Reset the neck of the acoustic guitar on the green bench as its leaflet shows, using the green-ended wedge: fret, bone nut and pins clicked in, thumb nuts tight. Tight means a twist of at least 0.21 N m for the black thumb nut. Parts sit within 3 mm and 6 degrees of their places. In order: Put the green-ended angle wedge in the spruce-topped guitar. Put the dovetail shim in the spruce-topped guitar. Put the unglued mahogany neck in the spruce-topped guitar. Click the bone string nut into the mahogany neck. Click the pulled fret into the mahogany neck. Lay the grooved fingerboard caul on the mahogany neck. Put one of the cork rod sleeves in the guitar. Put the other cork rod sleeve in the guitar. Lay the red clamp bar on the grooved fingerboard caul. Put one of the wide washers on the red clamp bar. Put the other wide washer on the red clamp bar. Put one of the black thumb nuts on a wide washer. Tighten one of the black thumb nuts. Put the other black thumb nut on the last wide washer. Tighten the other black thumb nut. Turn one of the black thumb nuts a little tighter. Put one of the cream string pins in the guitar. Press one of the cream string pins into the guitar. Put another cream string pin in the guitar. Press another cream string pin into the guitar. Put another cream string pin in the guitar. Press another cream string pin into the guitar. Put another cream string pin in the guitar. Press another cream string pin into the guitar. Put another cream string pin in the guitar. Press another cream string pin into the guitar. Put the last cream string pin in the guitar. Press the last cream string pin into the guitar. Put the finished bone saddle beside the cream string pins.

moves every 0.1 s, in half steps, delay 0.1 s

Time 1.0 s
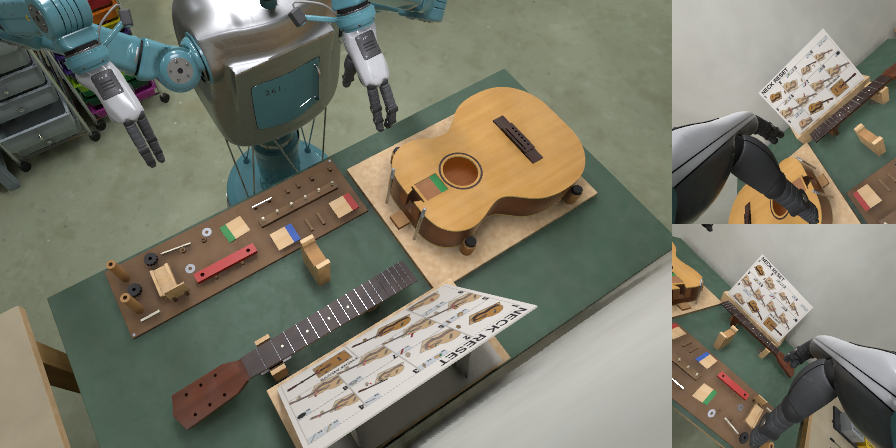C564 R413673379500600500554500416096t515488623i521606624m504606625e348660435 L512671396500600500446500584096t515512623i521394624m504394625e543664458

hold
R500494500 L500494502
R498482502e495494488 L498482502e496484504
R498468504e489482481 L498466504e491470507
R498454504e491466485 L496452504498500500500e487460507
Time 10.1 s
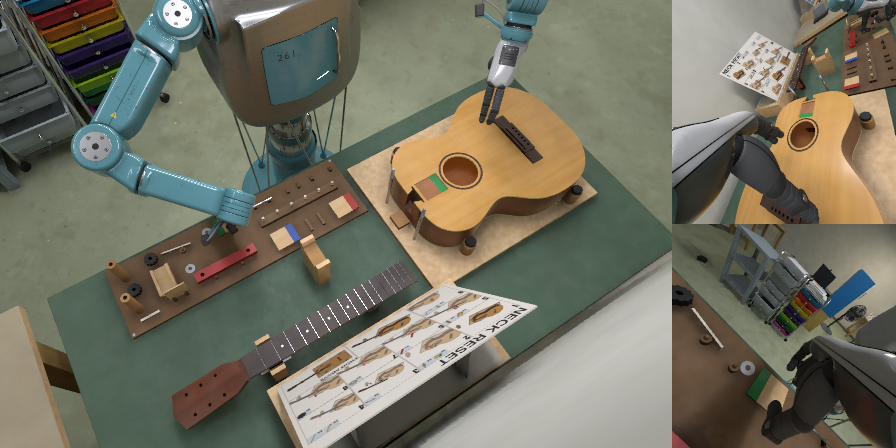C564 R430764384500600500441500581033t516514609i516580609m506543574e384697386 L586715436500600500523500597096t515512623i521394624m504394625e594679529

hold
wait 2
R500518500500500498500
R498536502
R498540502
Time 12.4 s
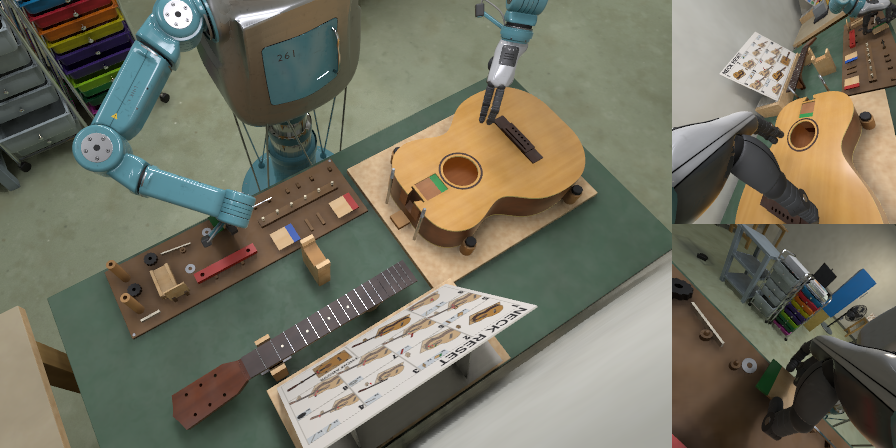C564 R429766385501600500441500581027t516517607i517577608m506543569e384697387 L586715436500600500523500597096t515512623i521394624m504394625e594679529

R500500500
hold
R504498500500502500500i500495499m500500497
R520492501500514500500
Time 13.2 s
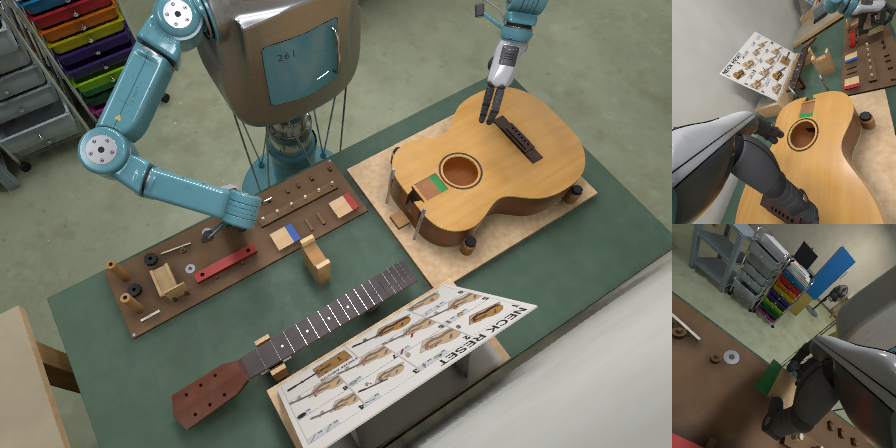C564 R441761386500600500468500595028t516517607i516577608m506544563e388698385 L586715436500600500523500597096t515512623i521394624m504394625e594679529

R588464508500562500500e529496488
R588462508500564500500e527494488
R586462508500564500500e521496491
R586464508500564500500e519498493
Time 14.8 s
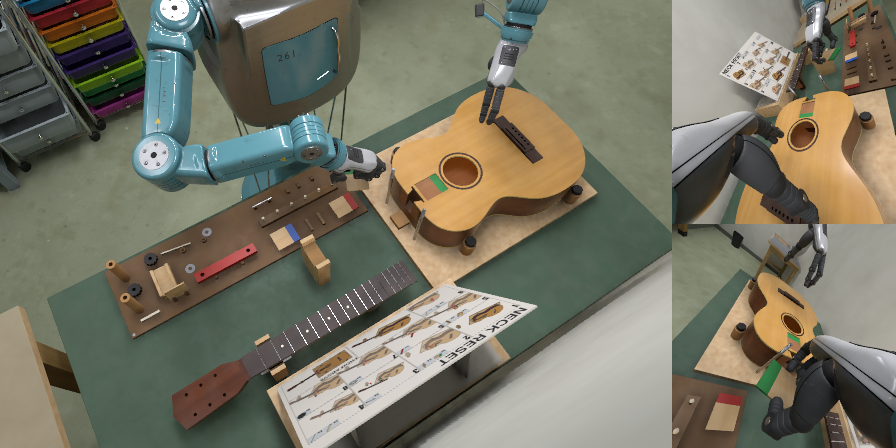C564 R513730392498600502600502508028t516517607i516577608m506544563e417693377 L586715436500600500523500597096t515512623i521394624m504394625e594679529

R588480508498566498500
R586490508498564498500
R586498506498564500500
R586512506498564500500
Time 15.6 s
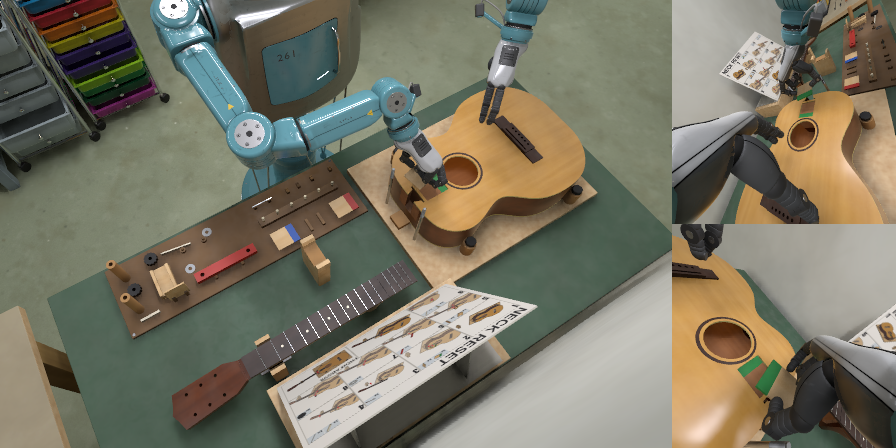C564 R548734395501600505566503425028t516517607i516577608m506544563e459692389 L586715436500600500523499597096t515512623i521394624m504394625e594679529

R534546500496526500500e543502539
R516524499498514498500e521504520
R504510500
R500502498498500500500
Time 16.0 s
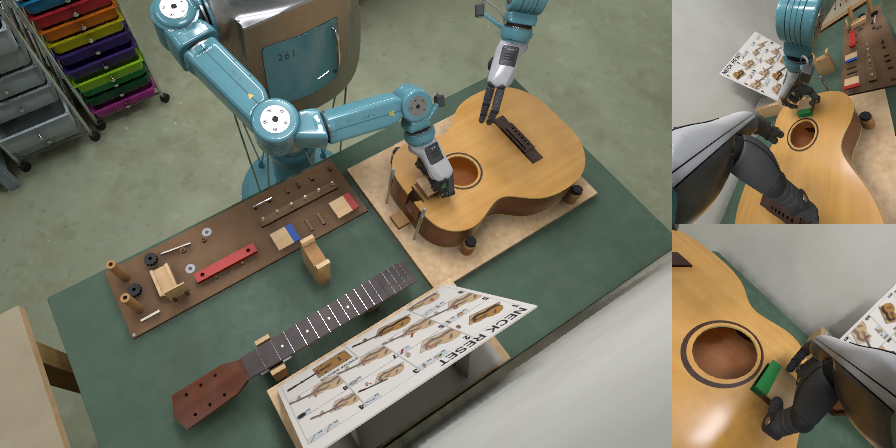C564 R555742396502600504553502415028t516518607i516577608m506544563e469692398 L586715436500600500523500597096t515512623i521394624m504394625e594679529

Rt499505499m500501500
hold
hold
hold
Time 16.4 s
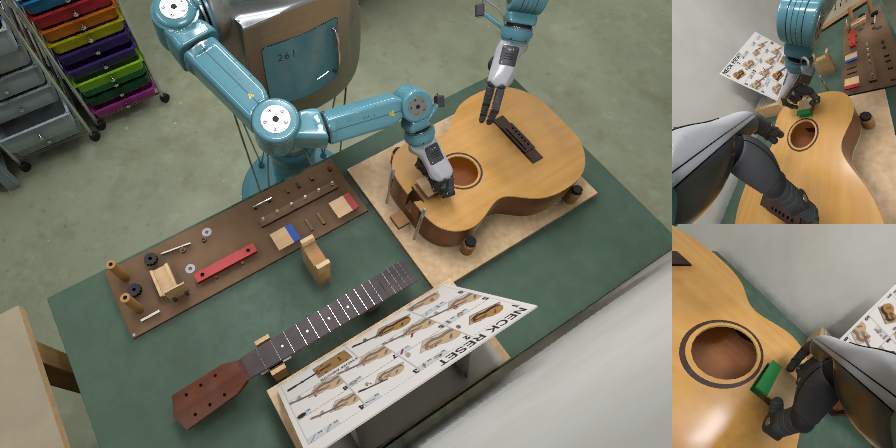C564 R555742396502600503553502415028t516518607i516577608m506545563e469692398 L586715436500600500523500597096t515512623i521394624m504394625e594679529

R500508500498498500500
R500516500
R500516500
R500512500498500500500
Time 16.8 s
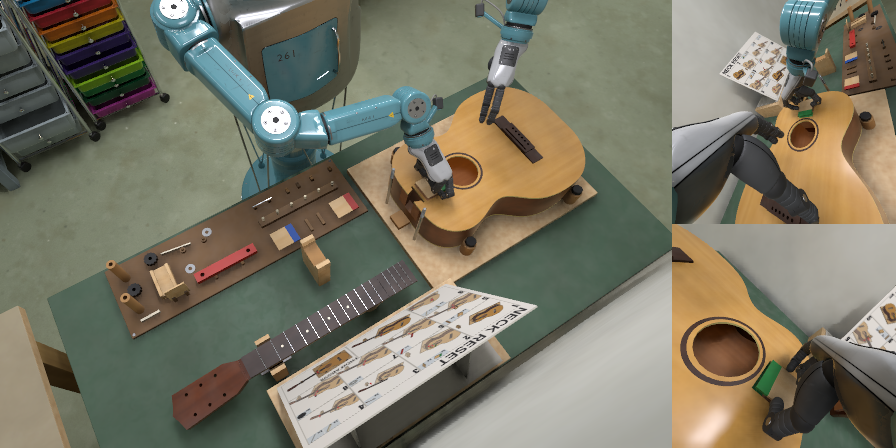C564 R555744395501600502554501416028t516518607i516577608m506545563e469694398 L586715436500600500523500597096t515512623i521394624m504394625e594679529

R502508502500500498500
R504504502
R502502502502500496500
R500500502502500496500
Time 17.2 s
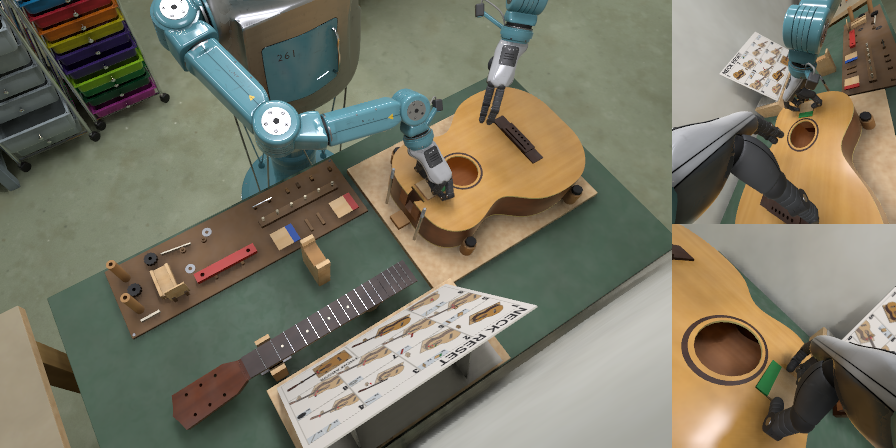C564 R555745396503600502553500416028t516518607i516577608m506545563e469695398 L586715436500600500523500597096t515512623i521394624m504394625e594679529

R500500500502500496500
R500500500502500496500
R500500500502500496500
R500500500502500496500
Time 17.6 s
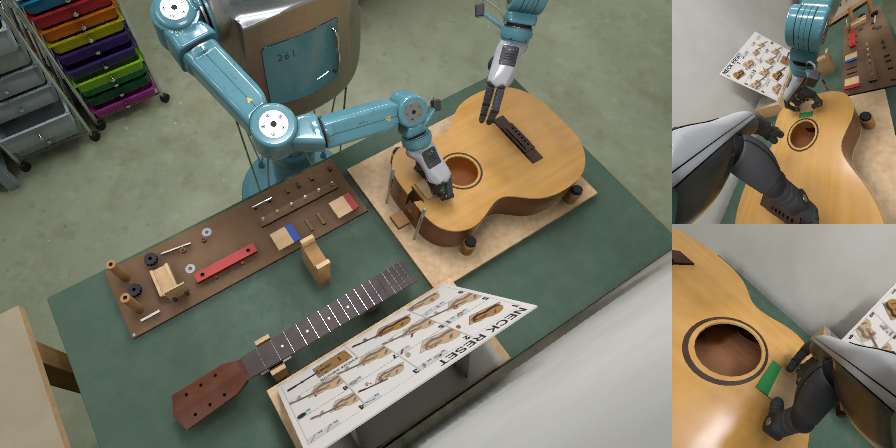C564 R555745396506600504553500415028t515518607i516577608m506545563e467695397 L586715436500600500523500597096t515512623i521394624m504394625e594679529

hold
hold
R502496500t500504499i501496499
R502494500t500501500i500499500
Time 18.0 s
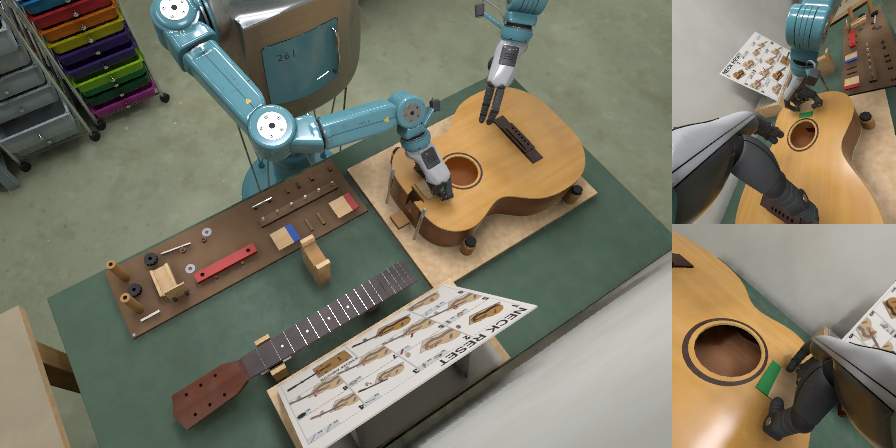C564 R555745396507600505553500415028t515518607i516577608m506545563e467696397 L586715436500600500523500597096t515512623i521394624m504394625e594679529

R500494500t500499500i500501500
R500496500t500494503i499505503m500499504
R500490500t500495502i499504502m500499506
R498482498
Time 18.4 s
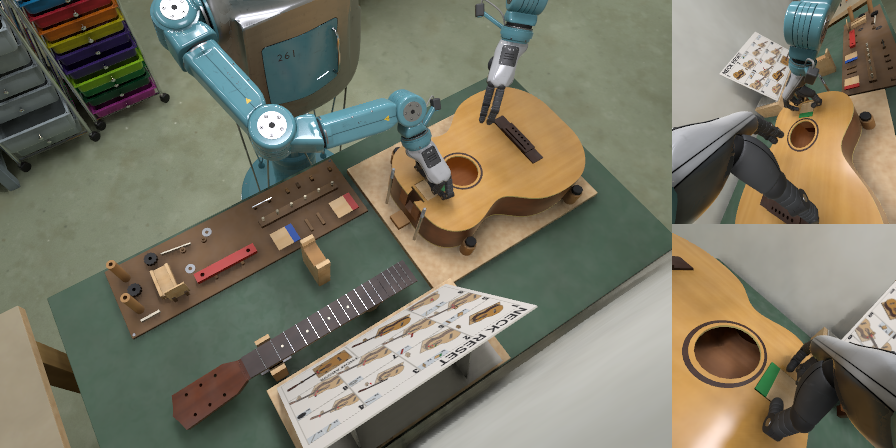C564 R556744396507600505553500415031t515515609i516579610m506544566e467695397 L586715436500600500523500597096t515512623i521394624m504394625e594679529

R484470493m500500506e487476481
R469462488m500500505e474470468
R447450478m500499505e455470457
R430442471
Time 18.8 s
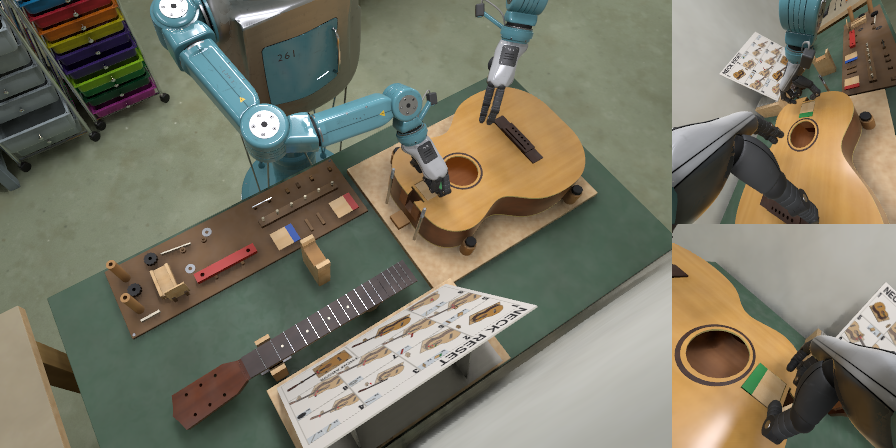C564 R549736393507600504553500415032t516514609i515579610m506544572e462690391 L586715436500600500523500597096t515512623i521394624m504394625e594679529

R416448464m500500502
R409464461500500502500
R401488459500500504500
R399508459e400500463
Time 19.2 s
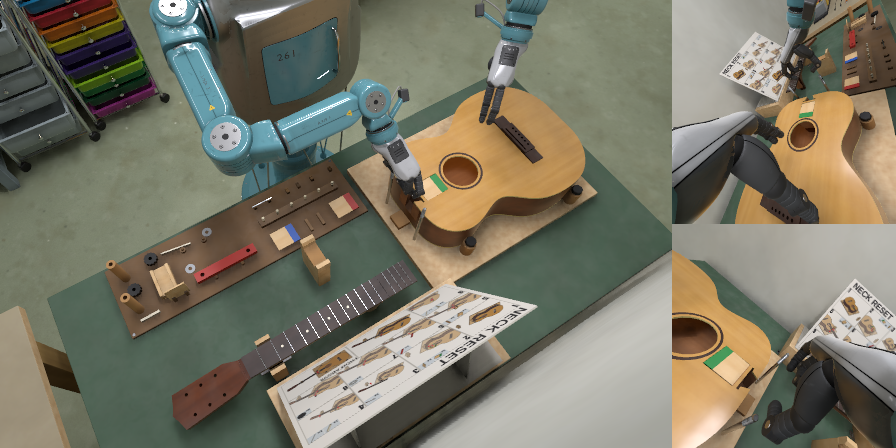C564 R530728386507600504553500415032t516514609i515579610m506544574e444688381 L586715436500600500523500597096t515512623i521394624m504394625e594679529

R397518456
R397518456500500504500
R397518458
R397518458e390500496
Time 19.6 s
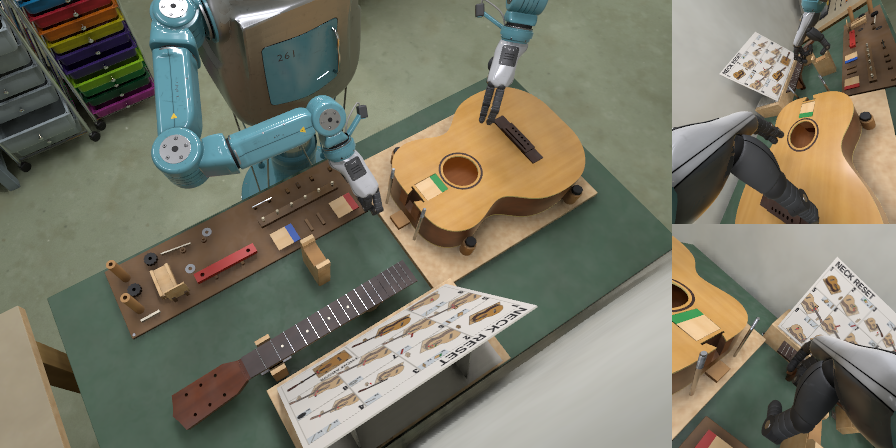C564 R508731377506600503554500416032t516514609i515579610m506544574e421689376 L586715436500600500523500597096t515512623i521394624m504394625e594679529

R397516456500502502500e389494504
R397518458e391492512
R399518459500500502500
R399518457
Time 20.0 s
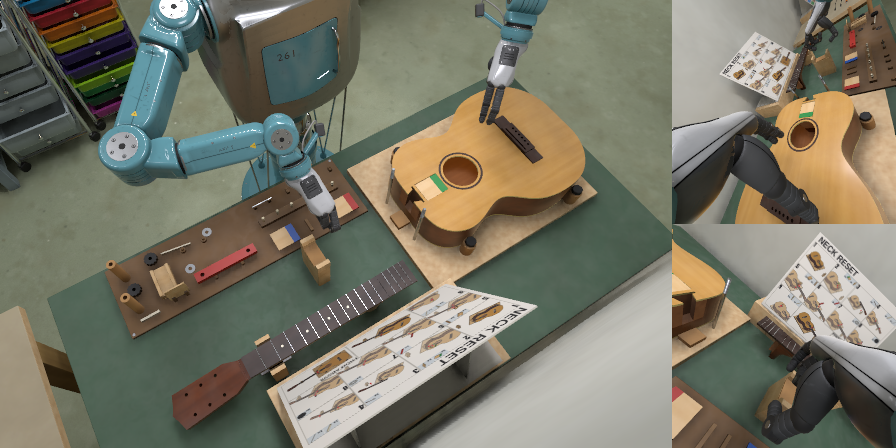C564 R486735368505600503553500415032t516514609i515579610m506544574e397688379 L586715436500600500523500597096t515512623i521394624m504394625e594679529

R399516457498500502500
R397516458
R397516458500500502500
R399516457500500502500
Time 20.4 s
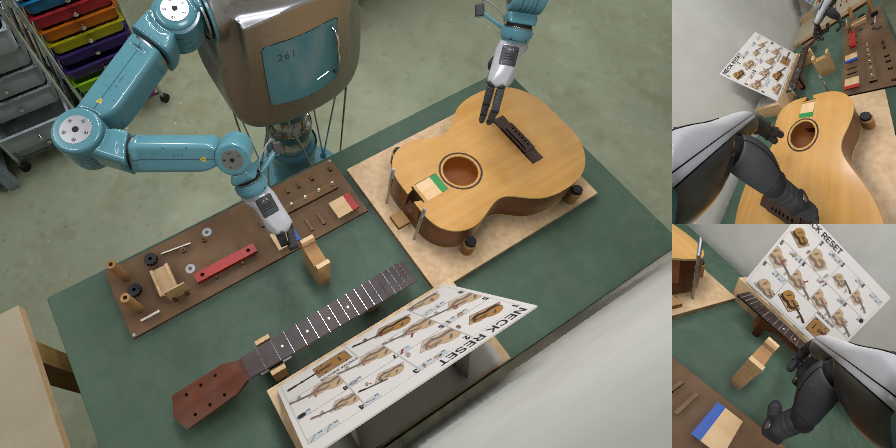C564 R464738359504600502553500415032t516514609i515579610m506544574e376685388 L586715436500600500523500597096t515512623i521394624m504394625e594679529

R399518457
R397518456500502502500
R397516458
R399516459498500502500
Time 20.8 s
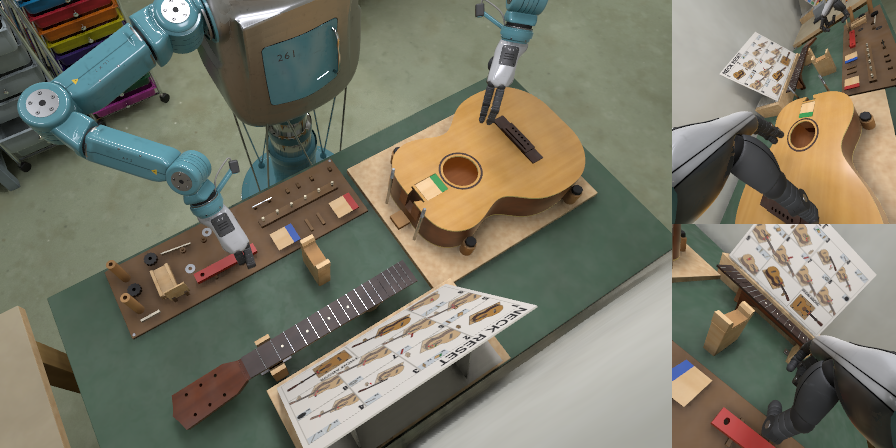C564 R442742350503600502553500415032t516514609i515579610m506544574e362680399 L586715436500600500523500597096t515512623i521394624m504394625e594679529

R399516457498500502500
R399518457
R401516459500502502500
R406516463
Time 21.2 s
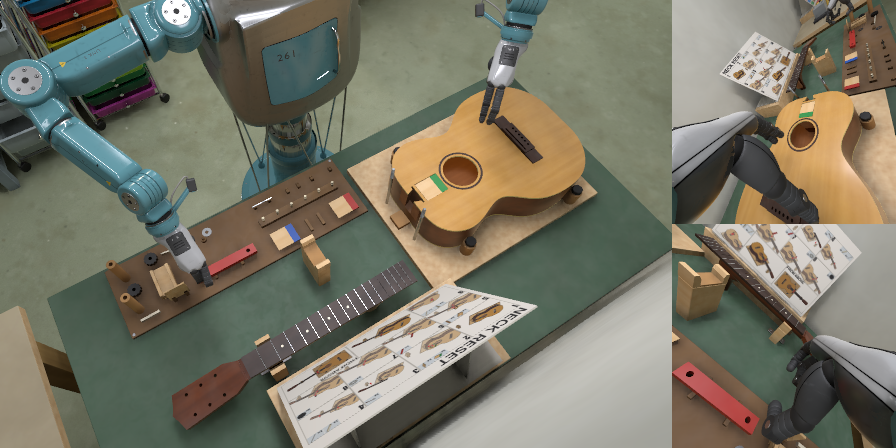C564 R421746341502600501553500415032t516514609i515579610m506544574e355676408 L586715436500600500523500597096t515512623i521394624m504394625e594679529

R424512470498500502500
R447508478
R473504488
R490502495
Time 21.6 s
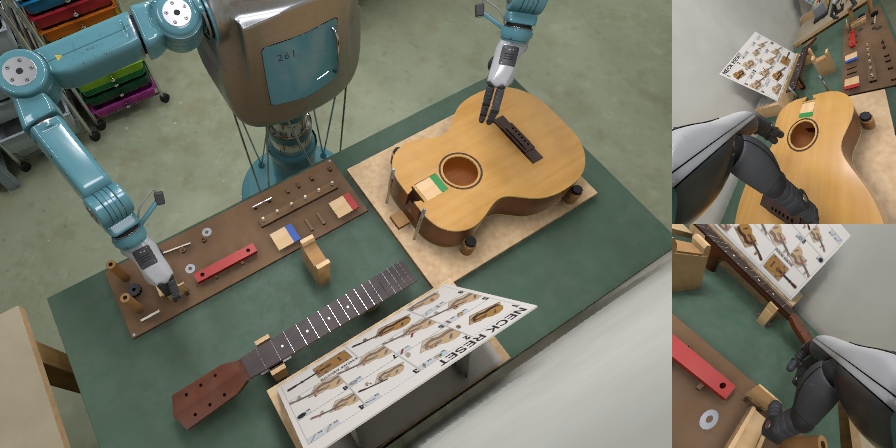C564 R409747337501600500553500415032t516514609i515579610m506544574e354674410 L586715436500600500523500597096t515512623i521394624m504394625e594679529

hold
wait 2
Rt500498504i500503505m500500504
Rt502492511i502512513m499502521
Rt501483514i505521514m499522542
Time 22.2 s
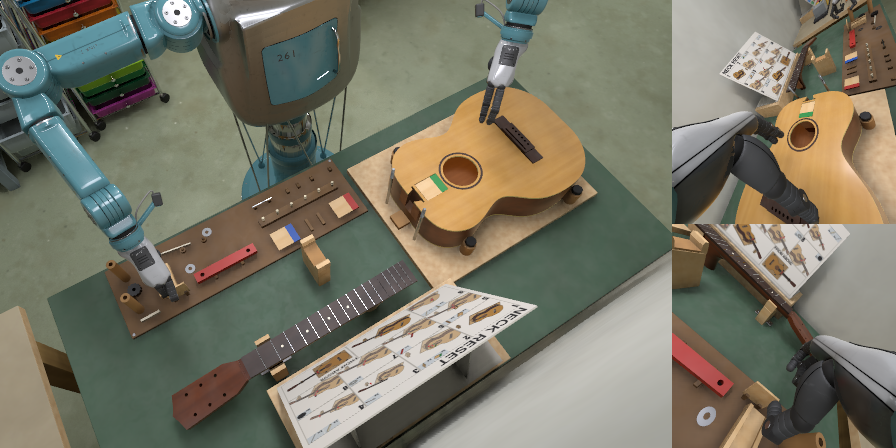C564 R408748337501600500553500415037t516512613i515584616m506543580e354674410 L586715436500600500523500597096t515512623i521394624m504394625e594679529

Rt500479511i507523508m500555545
Rt498483504i506510503m501554530
Rt500490500i504502501m501541510
Rt499495499i502501500m501520500
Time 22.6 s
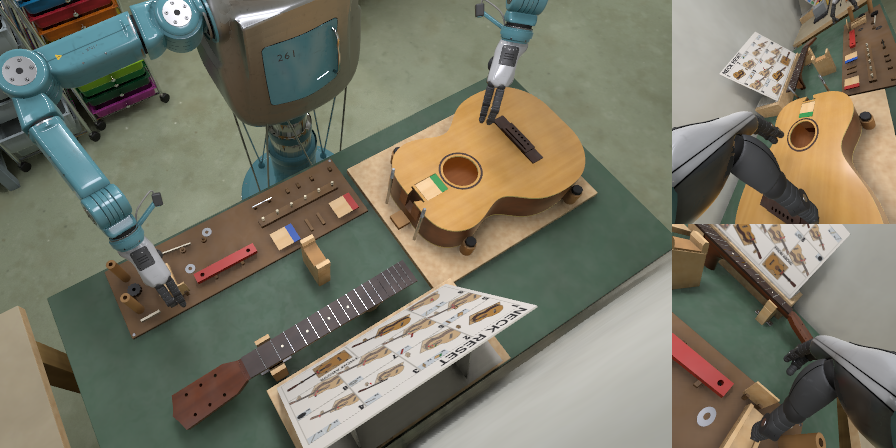C564 R408748337501600500553500415095t516491623i523604625m506597626e354674410 L586715436500600500523500597096t515512623i521394624m504394625e594679529

hold
hold
Rm500501500
Rt500503501i500494501m500497500
R500504500t500508501i500488501m500491500
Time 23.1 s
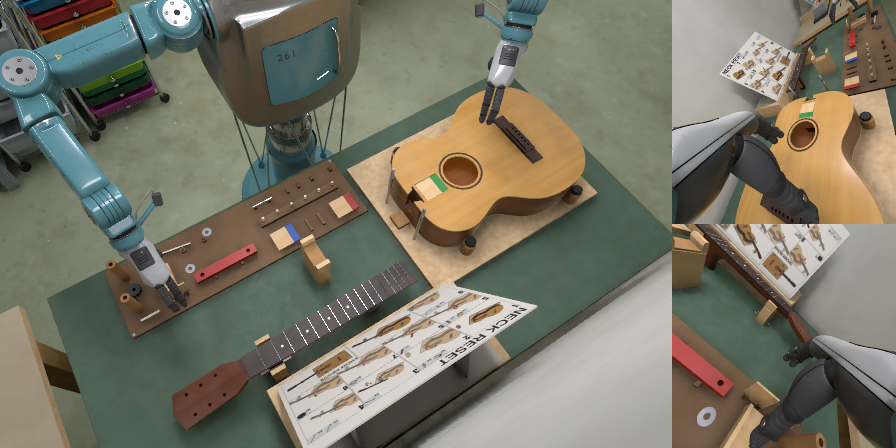C564 R409748337501600500553500415096t515488623i523605624m506606625e354674410 L586715436500600500523500597096t515512623i521394624m504394625e594679529

R502508500t500511501i500485501m500488500
R502510500500502502500t500512500i500487500m500488500
R500512500t500512500i500488500m500488500
R500518500t500512500i500488500m500488500
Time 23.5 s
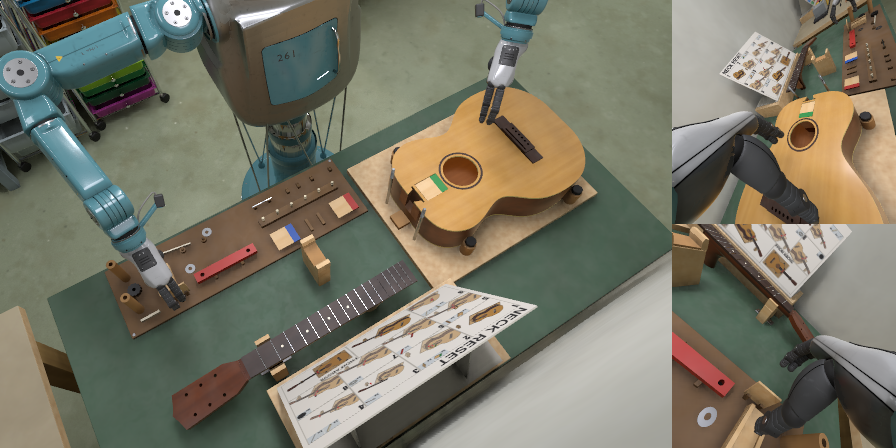C564 R409749337500600500552500415076t515500624i523589625m506593625e354674410 L586715436500600500523500597096t515512623i521394624m504394625e594679529

R500524500t500513500i501488500m500488500
R500526500t500512500i501488500m500488500
R502526500t500511500i500488500m500488500
R500518500500500502500t500510500i500495500m500488500
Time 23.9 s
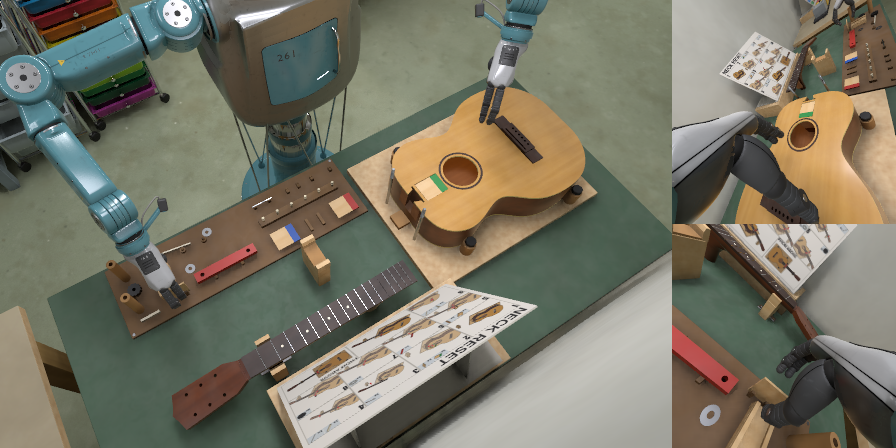C564 R409755337500600500552500414043t515516624i524572625m506577625e355676408 L586715436500600500523500597096t515512623i521394624m504394625e594679529

R500506500t500509500i500495500m500490500
Rt500508500i500497500m500495500
Rt500503500m500497500
Rt500503500
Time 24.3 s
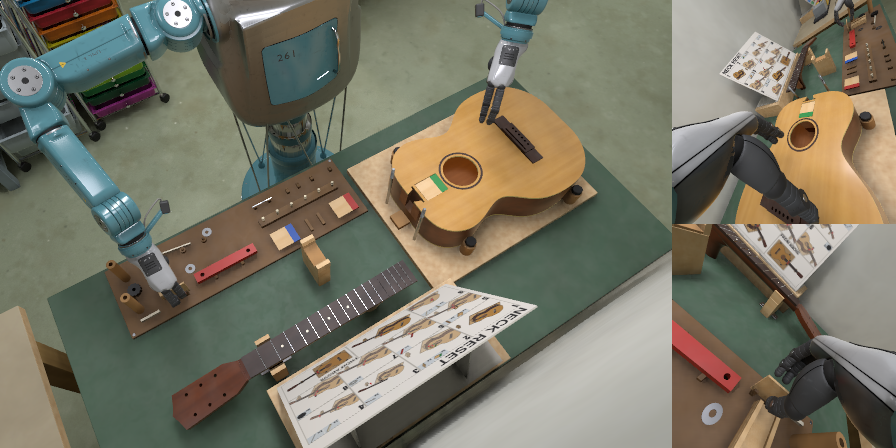C564 R409756337499600500552501414027t515525624i524567625m506568625e355676408 L586715436500600500523500597096t515512623i521394624m504394625e594679529

Rt501503499i500497499m500497499
Rt500504500i500495500m500496500
Rt500504500m500495500
Ri500496500
Rt500504500i500495500m500495500
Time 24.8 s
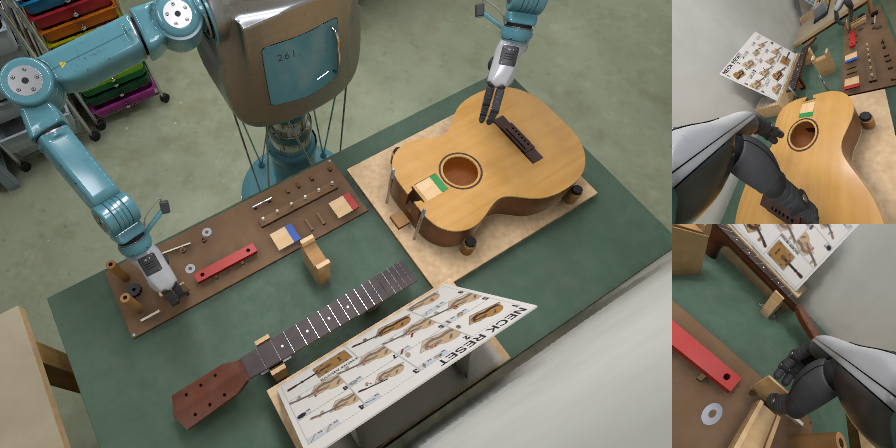C564 R409756337499600500552500414020t515529624i524563625m506564625e355676408 L586715436500600500523500597096t515512623i521394624m504394625e594679529

Rt500504500i500495500m500495500
Rt500504500i500495500m500495500
Rt500504500i500495500m500495500
Rt500504500i500495500m500495500
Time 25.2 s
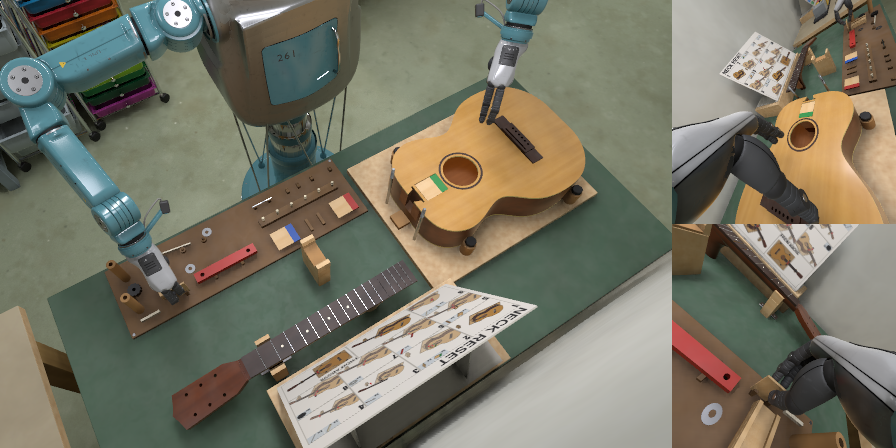C564 R409756337499600500552500414010t515533624i524558625m506558625e355676408 L586715436500600500523500597096t515512623i521394624m504394625e594679529

Rt500504500i500495500m500495500
Rt500504500i500495500m500495500
Rt500504500
Rt500503499i499498499m500499499
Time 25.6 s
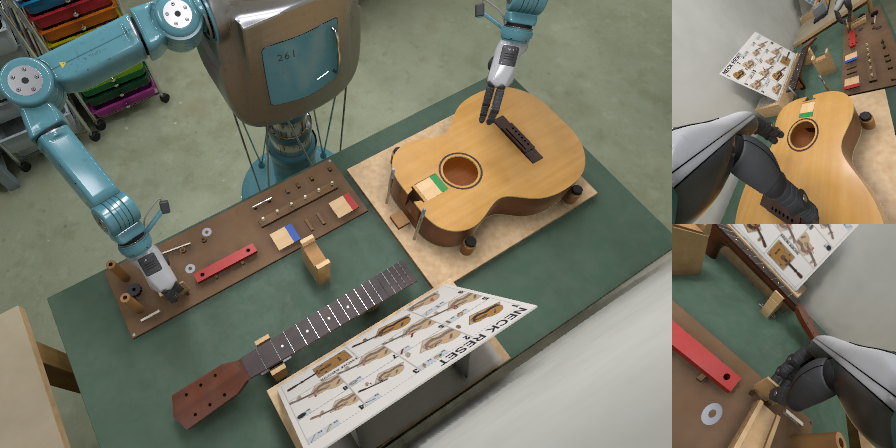C564 R409756337499600500552500414001t515536625i524552626m506552626e355676408 L586715436500600500523500597096t515512623i521394624m504394625e594679529

Rt501508497i498496498m500497498
Rt501513495i498495497m500495497
hold
R500498500t501513496i499493498m499494497
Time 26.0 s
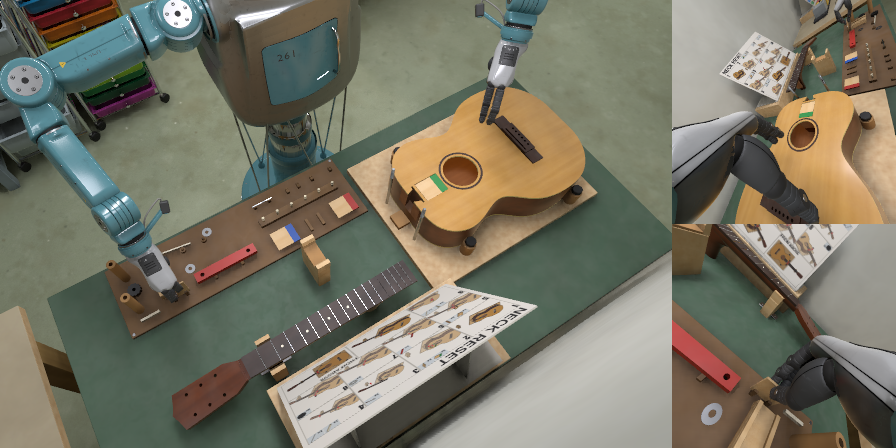C564 R409756337499600500552500414000t515538624i524552625m507552625e355676408 L586715436500600500523500597096t515512623i521394624m504394625e594679529

R500486500t501512496
R500472500
R500464500i498493497
R500464500
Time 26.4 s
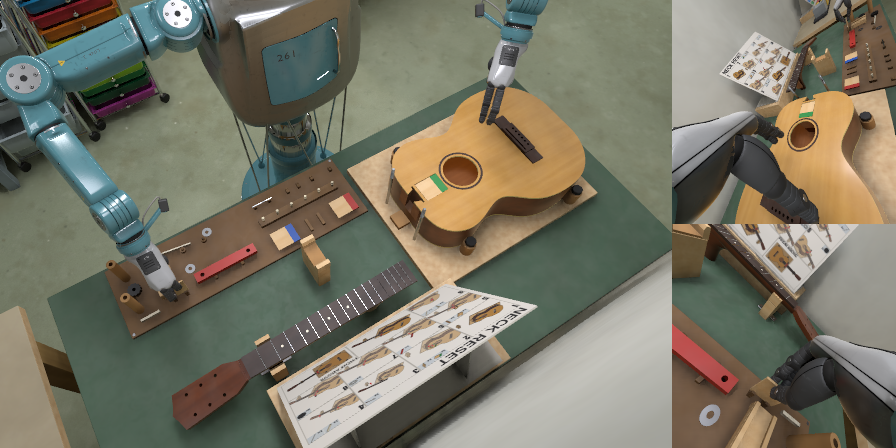C564 R409752337499600500552500414000t515538624i525551626m506552625e354675409 L586715436500600500523500597096t515512623i521394624m504394625e594679529

R500476500
R500490500
hold
hold
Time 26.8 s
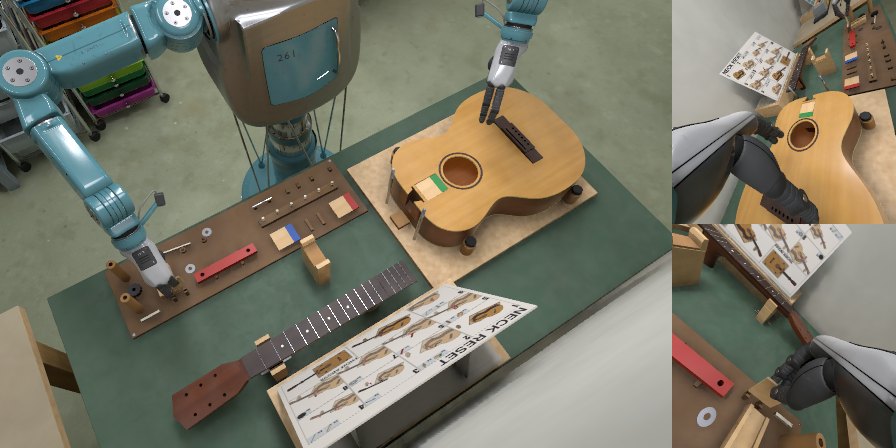C564 R409748337499600500552500414000t515538624i524551625m506552625e354674410 L586715436500600500523500597096t515512623i521394624m504394625e594679529

R522496508500494500500
R547488519500486500500
R572482529500478498500
R588478536500472498500
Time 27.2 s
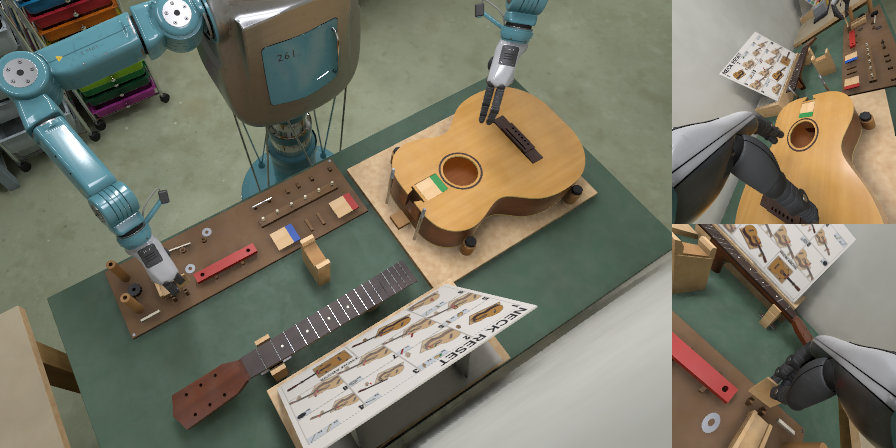C564 R415746339499600500557500418000t515538624i524551625m506552625e355675408 L586715436500600500523500597096t515512623i521394624m504394625e594679529

R597474539500468498500
R599474539500468500500
R599474539498468500500
R599474539498468498500
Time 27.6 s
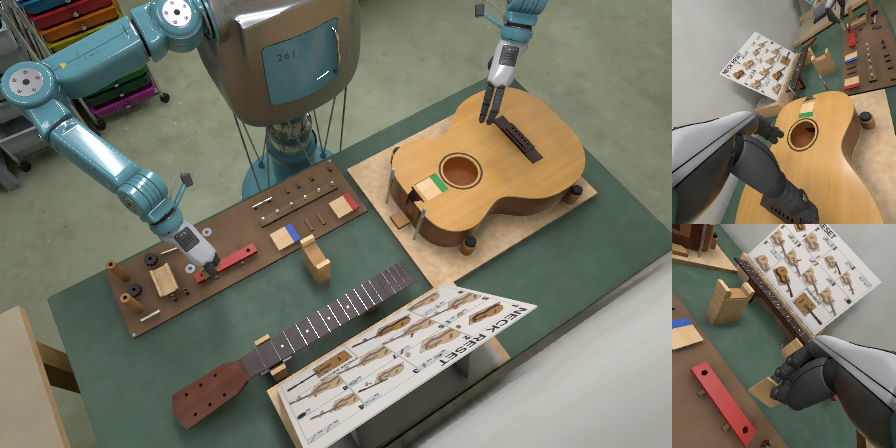C564 R436741347500600500574500433000t515538624i524551625m506552625e360678402 L586715436500600500523500597096t515512623i521394624m504394625e594679529

R599474541500468498500
R599474541500468498500
R601474541500468498500e558518452
R601474539500468498500e566514451
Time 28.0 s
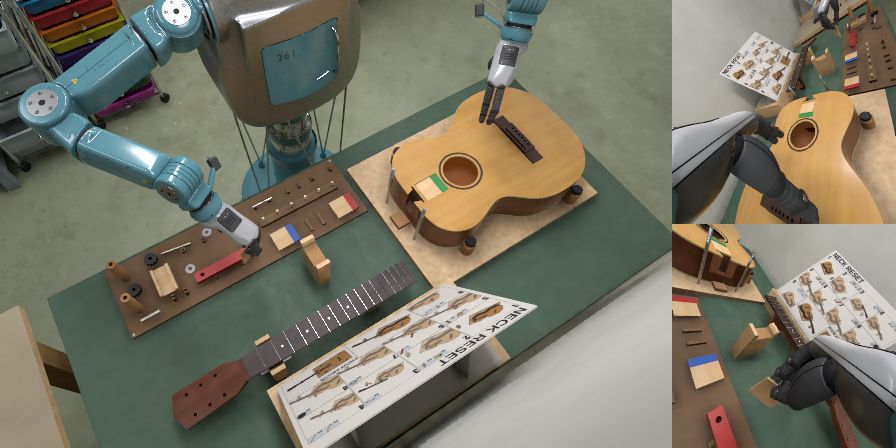C564 R457735356501600499588498453000t515538624i524551625m506552625e370683393 L586715436500600500523500597096t515512623i521394624m504394625e594679529

R599476539500468498500e570514453
R599480541500468498500e575514455
R601484541500468498500
R601490539500466498500
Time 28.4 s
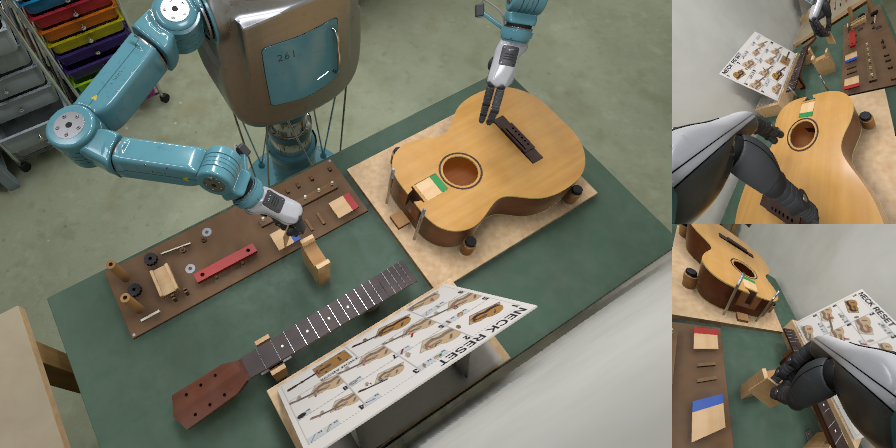C564 R479730364502600499597498475000t515538624i524551625m506552625e386686383 L586715436500600500523499597096t515512623i521394624m504394625e594679529

R601494539498466498500
R601494541498468498500
R603494542500468498500
R603494542500468498500
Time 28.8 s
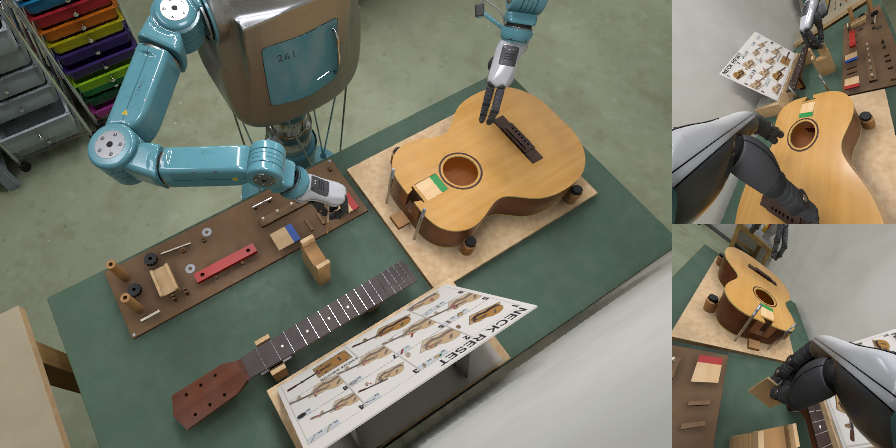C564 R501729373503600500600497499000t515538624i524551625m506552625e407689377 L586715436500600500523500597096t515512623i521394624m504394625e594679529

R601494541500468498500e607496494
R601494541500468498500e608496502
R601494539500468498500e611498512
R601494541500468498500
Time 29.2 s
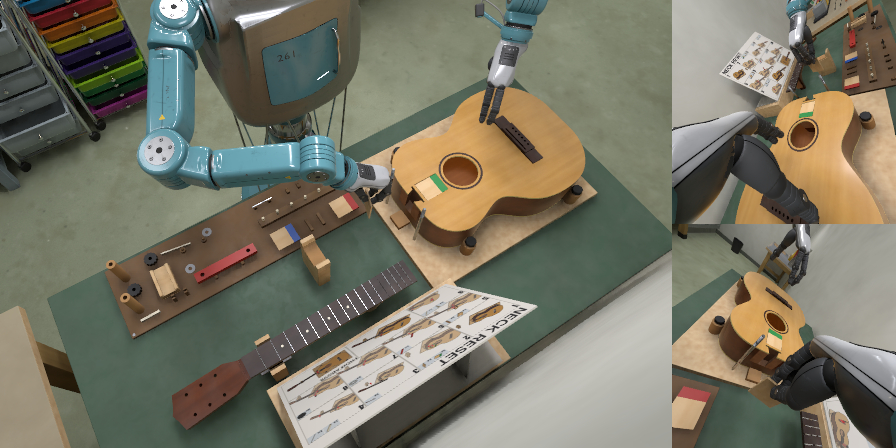C564 R523728381504600501597496523000t515538624i524551625m506552625e430689377 L586715436500600500523499597096t515512623i521394624m504394625e594679529

R599494539498468496500
R594496537498470496500
R570506529500478498500
R543512519500488500500
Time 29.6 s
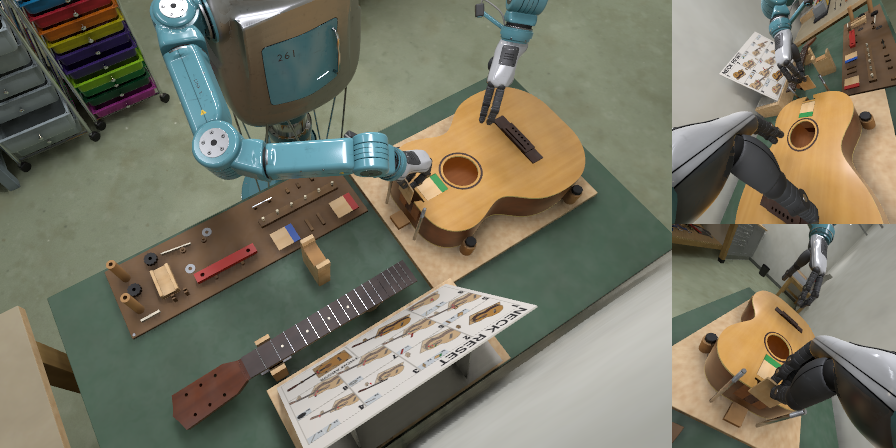C564 R543727389505600502589495545000t515538624i524551625m506552625e452688384 L586715436500600500523499597096t515512623i521394624m504394625e594679529

R520512507500494500500
R506504500
Rt503512496
hold
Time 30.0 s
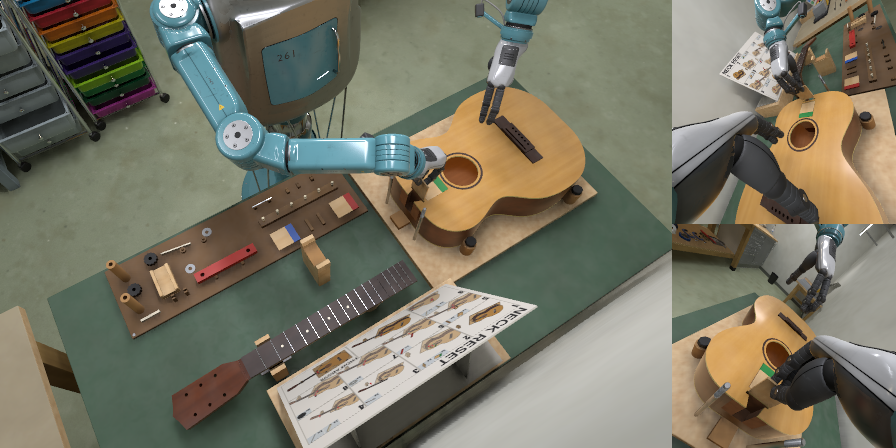C564 R547728391505600502587495549000t515538624i524551625m506552625e455689386 L586715436500600500523500597096t515512623i521394624m504394625e594679529

hold
hold
hold
R500508500498500498500
R498514500
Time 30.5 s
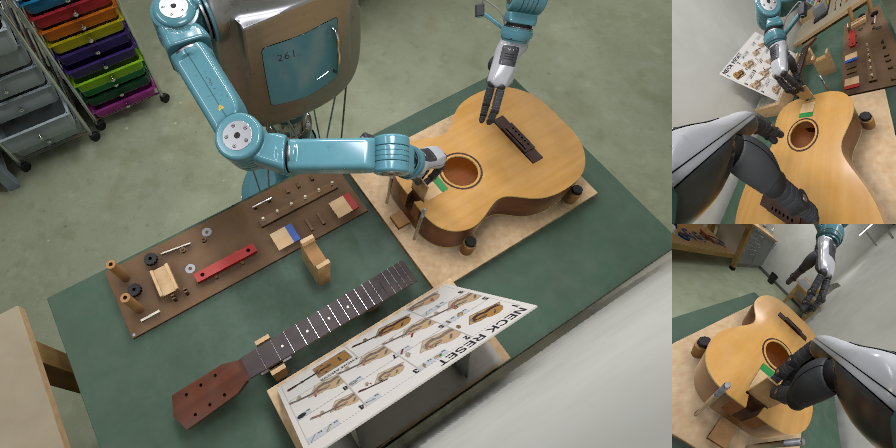C564 R547729391505600502587495548000t516538624i525551625m506552625e455689386 L586715436500600500523500597096t515512623i521394624m504394625e594679529

R498516500500500498500
R500518500
R500530500
R500546500
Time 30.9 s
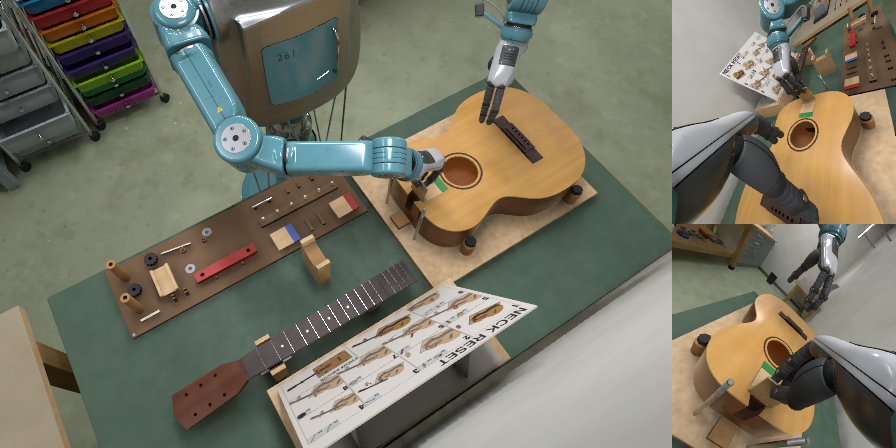C564 R547731391507600502587493548000t516538624i524551625m506552625e454691386 L586715436500600500523500597096t515512623i521394624m504394625e594679529

R500554500
R498552500
R498536500
R498520498
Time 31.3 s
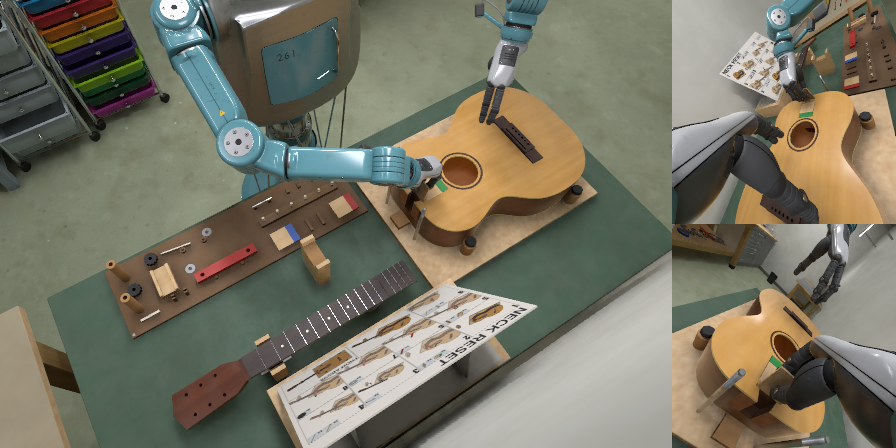C564 R547740391506600502587494549000t516538624i524551625m506552625e454696387 L586715436500600500523500597096t515512623i521394624m504394625e594679529

hold
hold
R500498500t500509497i498495498m500495498
R500498500t500503499i499498499m500498499
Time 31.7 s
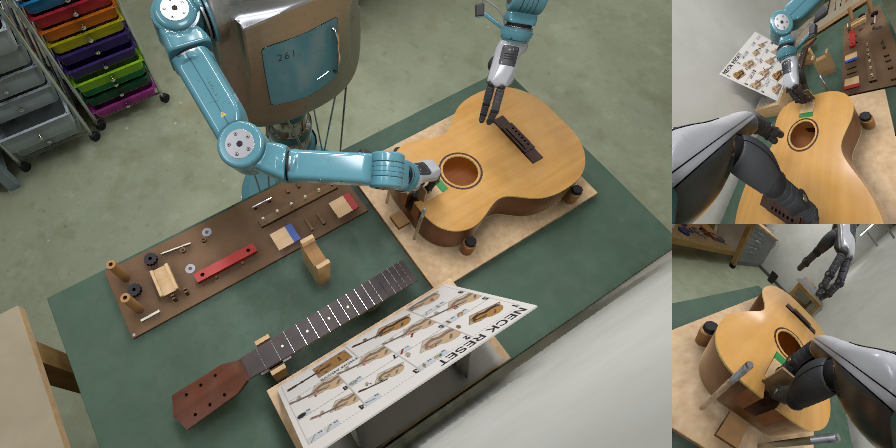C564 R547741391506600502587494548000t516538624i524551625m506552625e454696388 L586715436500600500523500597096t515512623i521394624m504394625e594679529

Rt500499500i500501500m500501500
R500496500t500499500i500501500
R500490500t500498500i500502500m500502500
R498482498500502500500t500501500i500500499m500500499e497484492
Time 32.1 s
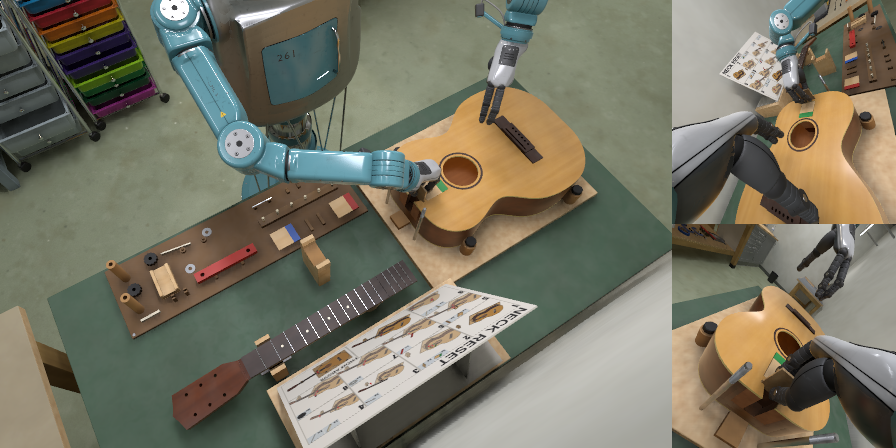C564 R547740391506600502587494548002t516536624i524553625m506554625e454696387 L586715436500600500523500597096t515512623i521394624m504394625e594679529

R491470487500508500500t500498500i500503500m500503500
R480460474500514500500i500504500m500504500
R465450455500524502500t500492500i500511501m500510501
R452444440500532502500t500497500i500504500m500503500
